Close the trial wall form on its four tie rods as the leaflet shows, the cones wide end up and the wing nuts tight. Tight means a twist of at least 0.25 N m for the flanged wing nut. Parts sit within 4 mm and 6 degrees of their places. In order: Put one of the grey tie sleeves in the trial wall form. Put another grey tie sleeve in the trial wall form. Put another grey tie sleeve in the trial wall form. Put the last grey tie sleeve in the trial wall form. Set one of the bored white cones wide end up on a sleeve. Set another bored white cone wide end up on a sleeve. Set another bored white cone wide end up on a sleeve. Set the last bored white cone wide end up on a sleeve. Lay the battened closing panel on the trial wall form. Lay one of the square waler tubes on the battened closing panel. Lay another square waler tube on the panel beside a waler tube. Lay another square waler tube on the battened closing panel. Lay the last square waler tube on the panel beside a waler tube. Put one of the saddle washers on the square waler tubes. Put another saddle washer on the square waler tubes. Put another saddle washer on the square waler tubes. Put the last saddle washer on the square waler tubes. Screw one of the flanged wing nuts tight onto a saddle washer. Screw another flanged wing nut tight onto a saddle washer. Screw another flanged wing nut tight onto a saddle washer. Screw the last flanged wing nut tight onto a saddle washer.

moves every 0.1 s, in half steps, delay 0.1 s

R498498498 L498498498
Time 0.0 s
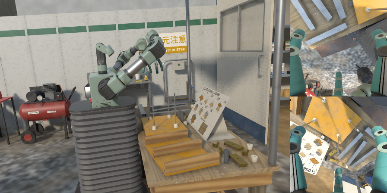C512 R512539646499600500479500598142t500418647i571541647m429541647e514502579 L493548713500600500521500402142t500582647i571459647m429459647e448517759

R498494498 L498494498
R498484498e502488502 L498484498e502488498
R498470496e502474502 L498470496e504472498
R496454496e502458500 L498452496e504456498
R496438496e498444502 L498438496e502444496
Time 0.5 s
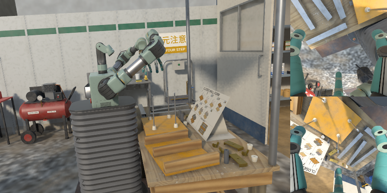C512 R512537646499600500479500598142t500418647i571541647m429541647e513500579 L493546713500600500521500402142t500582647i571459647m429459647e448515759

R498432498e496438502 L498430496e502438496
R498430498e496436504 L498430498e502436496
R498436498e500440502 L498434498e502438498
R498438498e502442502 L498438498e502440500
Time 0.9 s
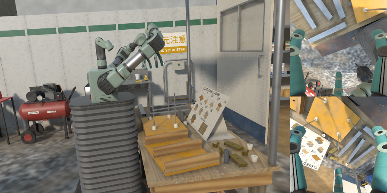C512 R512527646499600500479500598142t500418647i571541647m429541647e513491579 L493536713500600500521500402142t500582647i571459647m429459647e448506758

R498438498e502442502 L498436498e502440498
R498442496e502444502 L498440496e504444500
R498442496e502446500 L496442496e504444500
R496442496e502446500 L498442496e504444500
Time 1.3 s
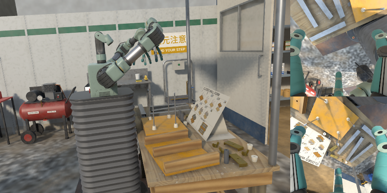C512 R512518646499600500479500598142t500418647i571541647m429541647e513481579 L493527713500600500521500402142t500582647i571459647m429459647e448496758

R498440496e502444502 L498440498e504444500
R498440498e502444502 L498440498e504442500
R498440498e502444502 L498440498e504442500
R498446498e504446502 L498444496e504446500
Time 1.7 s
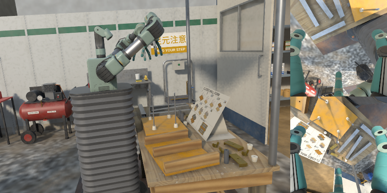C512 R512509646499600500479500598142t500418647i571541647m429541647e513473579 L493518713500600500521500402142t500582647i571459647m429459647e448488758

R496456498e508456500 L498454496e506454502
R496472496
hold
hold
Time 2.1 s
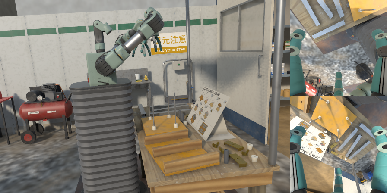C512 R512502646500600500479500598142t500418647i571541647m429541647e513465579 L493511713500600500521500402142t500582647i571459647m429459647e448480759

L498496498
hold
hold
hold
R499502480t500502500i498499500m502499500 L504496494t500497500i498501500m502501500
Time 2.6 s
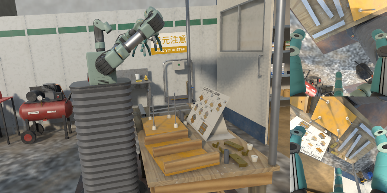C512 R512502646499600500479500598142t500418647i571541647m429541647e514464579 L493511713500600500521500402142t500582647i571459647m429459647e448480759

R504512460t500511500i491495500m509495500 L516498493t500489500i490506500m510506500
R509528422t500512500i490494500m510494500 L539500490500502500500t500488500i490506500m510506500
R514544391t500510499i491495499m509495499 L559504487t500490500i491505500m509505500
R515552377t500507499i491495499m509495499 L581514483500506500500t500493500i491505500m509505500
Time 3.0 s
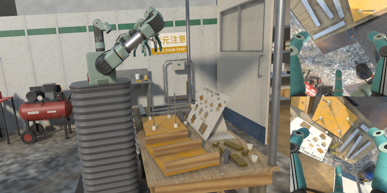C512 R513503641500600500479500598129t500428647i563536647m437536647e515466574 L495511713500600500521500402128t500572647i562464647m438464647e450479758

R515554379t500505500i490494500m510494500 L595528478502510500500t500495500i490506500m510506500
R510548396t500505500i489494500m511494500 L604544476502512498500t500495500i491505500m509505500
R507542412t500506500i489494500m511494500 L604558476500514498500t500494500i491505500m510505500
R506536424t500508500i490494500m510494500 L599568478500514498500t500493500i490506500m510506500
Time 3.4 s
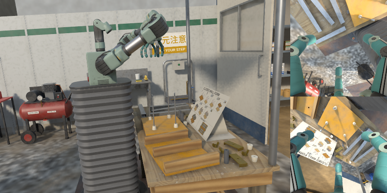C512 R516512623500600500479500598105t500436647i551529647m449529647e517473556 L509514710499600500517500401106t500564647i551470647m449470647e459479753

R506534428t500508500i490494500m510494500 L593578477500516498500t500492500i490506500m510506500
R506534426t500509500i496497500m504497500 L588584475500518498500t500492500i490506500m510506500
R507536422t500509500i496497500m504497500 L582590473500518498500t500492500i490506500m510506500
R506534428t500509500 L578594473500520500500t500492500i490506500m511506500
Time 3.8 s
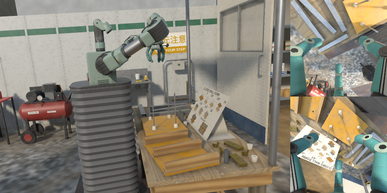C512 R517518612499600500479500598081t500446646i540523647m460523647e516478544 L524526706500600500509500400082t500554647i540477647m460477647e471485748

R506528438t500501500i496498500m504498500 L572598472500520500500t500491500i489506500m511506500
R505524450t500509499i485492497m515492497 L568600474500520498500t500488500i490506500m506504500
R503520456t500502500i498499500m502499500 L564604476500520498500t500488500i495503500m505503500
R503522454t500512499i490495498m510495498 L560606475500520498500t500487500i497502500m504502500
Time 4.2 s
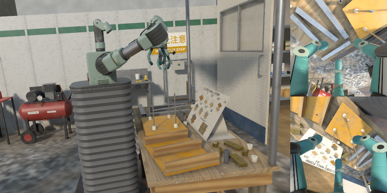C512 R518523601499600500479500598067t500454646i534519646m466519646e513483534 L536541702499600500498500400055t500543647i528484647m472484647e480493743

R503524450500500498500t500500501i507504501m493504501 L556606475500520498500t500497499i495503499m505503499e552574463
R505524448 L550604475500520498500t500490496i486508494m515509494
R503524448 L546598475500518498500t500497499i498501499m502502499
R503522452 L539594476500516498500t500490498i492504497m508505497
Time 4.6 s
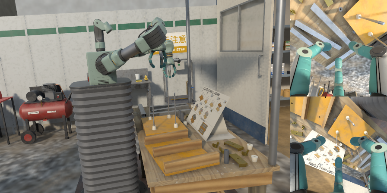C512 R519527594500600500479500598064t500458647i534520646m466520646e510486527 L546558698500600500488500401037t500532646i520488645m479488645e488503738

R503520456 L535588480500516500500t500501502i507496503m493496503
R503522456 L529580482500514500500t500501501
R505524452 L523570483500512500500
R505526446 L519564485500510498500t500501501
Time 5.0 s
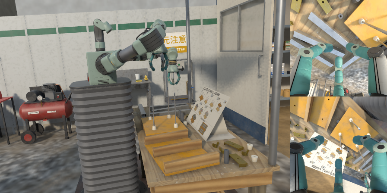C512 R520531586500600500479500598069t500457647i537521646m463521646e506490520 L552573695499600500479500402035t500527646i521488646m479488646e493512733

R505528444 L517562487500510498500
R503528442 L519572485500512498500
R503530442 L521586481500514498500
R506530440 L521602475498514500500
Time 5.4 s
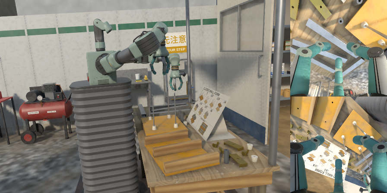C512 R522535578500600500479500598070t500457647i537521646m463521646e501494513 L556583692500600501473501404040t500528647i524486647m476487647e495518729

R506532436 L522610473498514500500
R508534432 L518616473500514500500
R506536428 L514616473500514498500
R506538426 L506606474500512498500
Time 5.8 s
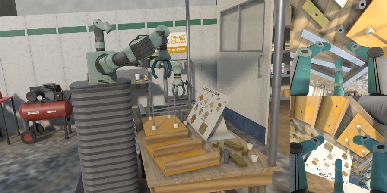C512 R523541568500600500479500598070t500457647i537521646m463521646e495499506 L560600688499600500466500406040t500528647i524486647m476487647e498529722

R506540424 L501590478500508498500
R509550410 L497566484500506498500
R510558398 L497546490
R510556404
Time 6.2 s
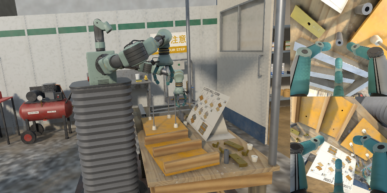C512 R525547556500600501479499598070t500457647i537521646m463521646e487505499 L561615684500600500461500408040t500528647i524486647m476487647e500538716

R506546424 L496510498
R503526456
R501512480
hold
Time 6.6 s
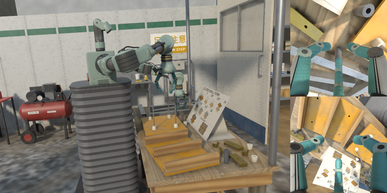C512 R526555542500600501479499598070t500457647i537521646m463521646e478511493 L561619683500600500460501408040t500528647i524486647m476487647e499540715

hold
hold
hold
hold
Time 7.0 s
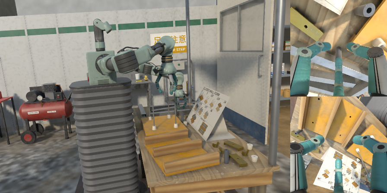C512 R527556542500600500479500598070t500457647i537521646m463521646e477511493 L561619684500600500460500408040t500528647i524486647m476487647e499540715

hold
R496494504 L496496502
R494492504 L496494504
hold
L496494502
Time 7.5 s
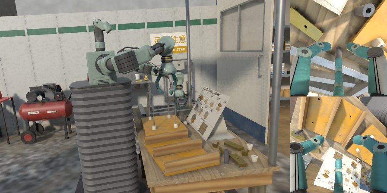C512 R526556542500600500479500598070t500457647i537521646m463521646e477511493 L560619684500600500460500408040t500528647i524486647m476487647e499540715

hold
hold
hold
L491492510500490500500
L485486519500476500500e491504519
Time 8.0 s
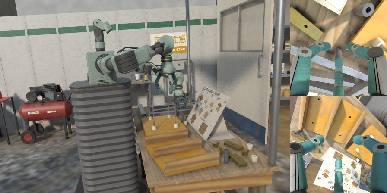C512 R526556542500600500479500598070t500457647i537521646m463521646e477511493 L560618684500600500460500408040t500528647i524486647m476487647e499540715

L476482533500448500500
L468482540498424500500
L465490544498404500500
L465500542498398500500
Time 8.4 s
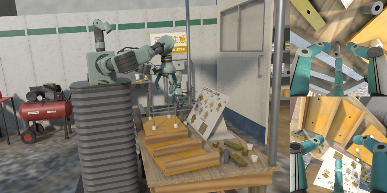C512 R526556542500600500479500598070t500457647i537521646m463521646e477511493 L557616688500600500486500401040t500528647i524486647m476487647e497540720

L472512534500412500500
R498498502 L479516525500434500500
L487514515500460500500
hold
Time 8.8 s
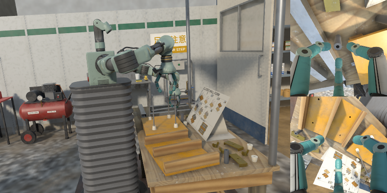C512 R526556542500600500479500598070t500457647i537521646m463521646e477511493 L553618693500600500531500405040t500528647i524486647m476487647e493543727

hold
hold
hold
L498510502
L498526502
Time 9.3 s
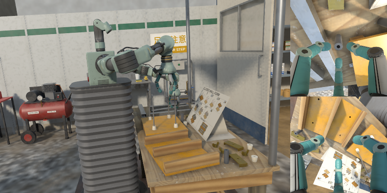C512 R526556542500600500479500598070t500457647i537521646m463521646e477511493 L553619694500600500537500407040t500528647i524486647m476487647e492544727

L498546502500500502500
L498558502
L498560502
L498552502t500495500i496502500m504502500
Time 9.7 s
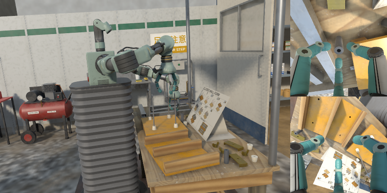C512 R526556542500600500479500598070t500457647i537521646m463521646e477511493 L553625694499600500537500407040t500528647i524486647m476487647e492547725

L496534502t500494500i495503500m505503500
Lt500494500i495503500m505503500
Lt500494500i495503500m505503500
Lt500494500i495503500m505503500
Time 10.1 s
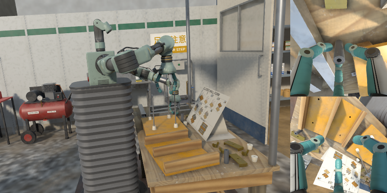C512 R526556542500600500479500598070t500457647i537521646m463521646e477511493 L553632694499600500537500407030t500523647i520489647m480489647e492551723

Lt500494500i495503500m505503500
Lt500494500i495503500m505503500
Lt500499499i498501499m502501499
L498498502t500496498i494503497m506503497
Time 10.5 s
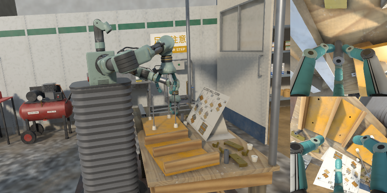C512 R526556542500600500479500598070t500457647i537521646m463521646e477511493 L553632694499600500537500407019t500517647i515491648m485491648e492551723

Lt500492496i489506494m511506494
Lt500489495i487508493m513507493
hold
hold
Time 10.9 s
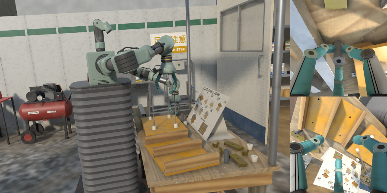C512 R526556542500600500479500598070t500457647i537521646m463521646e477511493 L553632694499600500537500407016t500516647i514492647m486492647e492551723

L496480500m511508493
L496460500
L492420498e499464524
L488384495
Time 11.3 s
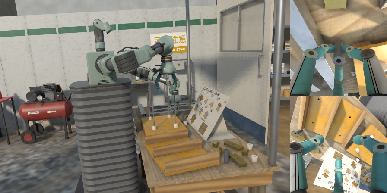C512 R526556542500600500479500598070t500457647i537521646m463521646e477511493 L553630694499600500537500407016t500516647i514492647m486492646e492550723

L479352491
L469336484
L455330477
L444330471
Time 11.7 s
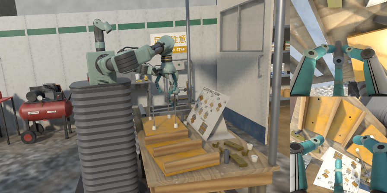C512 R526556542500600500479500598070t500457647i537521646m463521646e477511493 L551611693500600500537500407016t500516647i514492647m486492646e492540730

L432336464
L420342459
L409352453
L399360448e491428514
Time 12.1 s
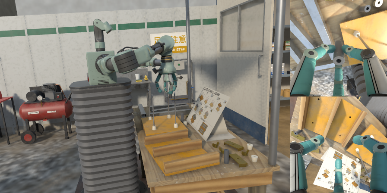C512 R526556542500600500479500598070t500457647i537521646m463521646e477511493 L542585687500600500537500407016t500516647i514492647m486492646e491524736

L389370439498500502500
L382380435
L372396428
L366414426
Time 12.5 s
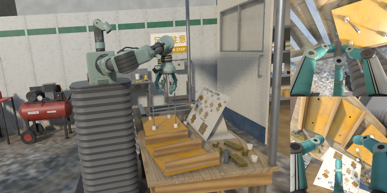C512 R526556542500600500479500598070t500457647i537521646m463521646e477511493 L526564678500600500537499407016t500516647i514492647m486492646e489513738

L370446428i489509493m510507494
L383478437
L411508453e524524467
L440524468e519534477
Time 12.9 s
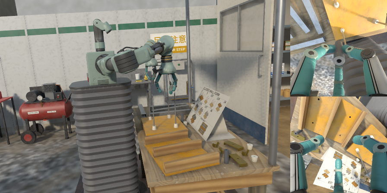C512 R526556542500600500479500598070t500457647i537521646m463521646e477511493 L507554667500600499537499407016t500516647i514492646m486492646e491508734

L467524482e513530487
L482514493e506520494
hold
hold
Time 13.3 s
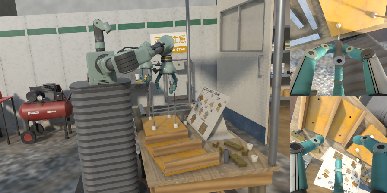C512 R526556542500600500479500598070t500457647i537521646m463521646e478511493 L499557663500600499537500407016t500516647i514492646m486492646e494512732

hold
hold
L498510502498500498500
L498520502498500496500m510508495
L498528502
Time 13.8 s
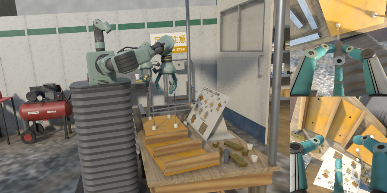C512 R526556542500600500479500598070t500457647i537521646m463521646e477511493 L499558663499600499537499407016t500516647i514492646m486492646e494513731

L498526502498500496500
L498522502
L498516502
L498510502
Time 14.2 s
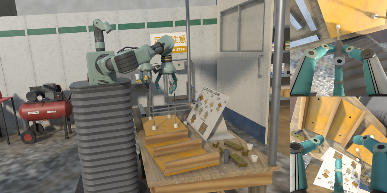C512 R526556542500600500479500598070t500457647i537521646m463521646e477511493 L499562663501600498537498407016t500516647i514492646m486492647e493516732

hold
hold
hold
hold
hold
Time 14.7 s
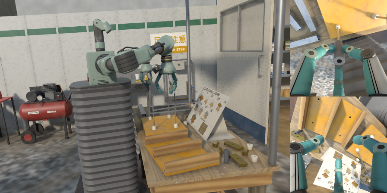C512 R526556542500600500479500598070t500457647i537521646m463521646e477511493 L499564663502600498537498407016t500516647i514492646m486492647e493518733

L496512500
L496528500502500500500
L496550500504500502500
L498564500510500505500
L500572498523500511500
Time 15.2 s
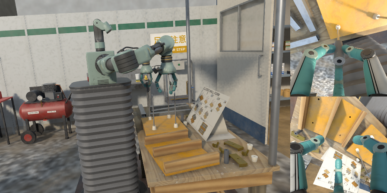C512 R526556542500600500479500598070t500457647i537521646m463521646e477511493 L499567662501600499537498407016t500516647i514492646m486492647e493520732

L500572496539500516500
L500570492553500521500
L503568490559500523500
L503568490563500524500
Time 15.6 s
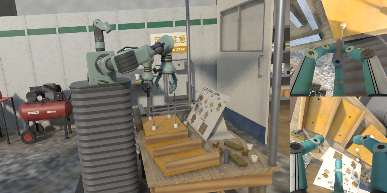C512 R526556542500600500479500598070t500457647i537521646m463521646e477511493 L499579662494599515536516408016t500516646i514492646m486492647e498522723

L500572492559500521500m511510493
L500584494547500517500e528534391
L500596498531500510500e515558423
L500610502t500494498m511506494e503576454
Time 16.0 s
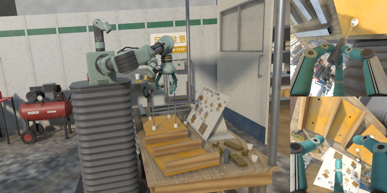C512 R526556542500600500479500598070t500457647i537521646m463521646e477511493 L499590661482588545532548418016t500513645i516491648m486494647e506522703

L498614504e494586474
L498606504e491578483
L498592504t500495498i485510491m512505493
L498572504
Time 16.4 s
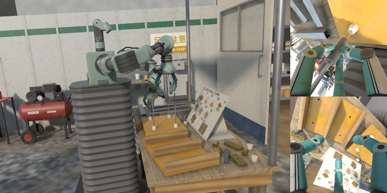C512 R526556542500600500479500598070t500457647i537521646m463521646e478511493 L500607661480584550531554422016t500513645i517491648m486494647e506534698

L498554504t500496499i489508494m509503496
L498532504t500499500i496503498m503501499
Lt500501500i501500500m499500500
Lt500502500i502499500m498499500
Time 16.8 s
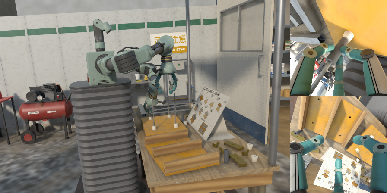C512 R526556542500600500479500598070t500457647i537521646m463521646e478511493 L499617661480584551531554422016t500513645i517491648m486493647e504541696

Lt500504501i502499500m497499500
Lt500505501i503498500m496498500
Lt500513502i507496499m491494500
L498498502t500515502i505497499m493495500
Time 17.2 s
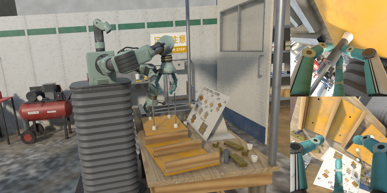C512 R526556542500600500479500598070t500457647i537521646m463521646e478511493 L500618661480584551531555422023t500516645i520489648m483492647e504541696

Lt500509501i503498499
Lt500502500m498498500
hold
hold
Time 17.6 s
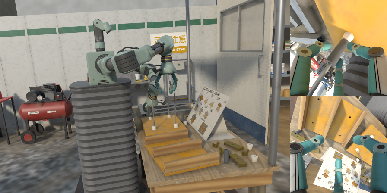C512 R526556542500600500479500598070t500457647i537521646m463521646e478511493 L500618661480584551531554422041t500528646i524486647m475486647e504541696

hold
L503486490
L508474474
L519452449
L526432429
L526404425498498500500
